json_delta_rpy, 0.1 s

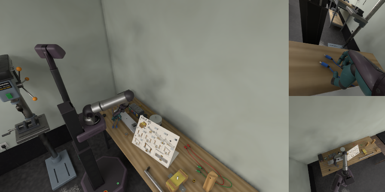R 331 112 49, -9 -15 -99, -88 48 0, 14, tips 17 27 106, 17 67 108, 6 44 74, -10 40 66, -21 39 60. Base. Camera -150 -1053 1229, 49 66 -57, 79 -62 -3

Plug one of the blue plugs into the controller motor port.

{"arm": {"position": {"x": -2.3, "y": -0.4, "z": -5.2}, "rotation": {"roll": -0.2, "pitch": 0.1, "yaw": 0.3}}}
